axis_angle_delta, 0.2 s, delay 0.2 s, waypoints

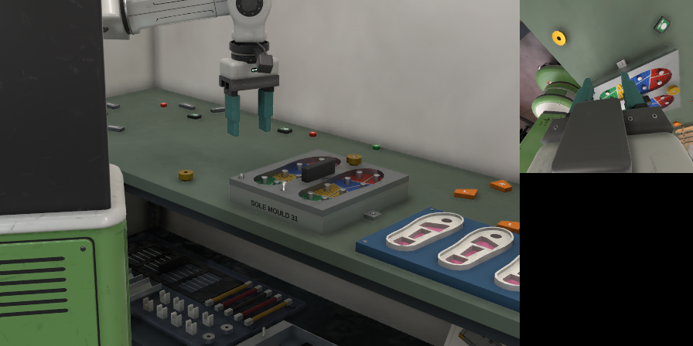R 511 -333 113, 0 -1 -100, 31 -95 1, 53. Base. Camera -916 -87 531, 93 -17 -33, -18 -98 1

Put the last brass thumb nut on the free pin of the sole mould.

position: 1.9 4.7 -0.4; rotation: 0.98 0.17 -0.12 0.4
base: 0.0 0.0 0.0
